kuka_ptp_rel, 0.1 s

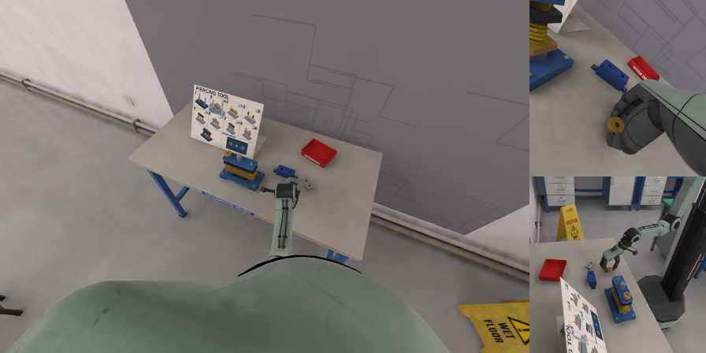R joints -22 9 85 -13 -59 21, 611 196 819, 1 0 -100, 100 7 1, 29, tips 20 31 148, 31 79 150, 7 78 150, -14 52 67. Torso joints 742. Base. Camera 93 36 1713, 51 29 -81, 49 -87 0

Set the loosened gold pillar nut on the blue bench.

PTP_REL {A1 0.00, A2 -0.08, A3 1.25, A4 0.14, A5 -1.12, A6 -0.30}
GRIP(43.3)
SET_thumb({thumb_x 0.0, thumb_y -3.2, thumb_z -0.4})
SET_index({index_x 0.1, index_y 5.4, index_z -1.0})
SET_middle({middle_x 0.0, middle_y 6.4, middle_z -0.9})
SET_ring({ring_x 0.0, ring_y -2.0, ring_z 4.0})
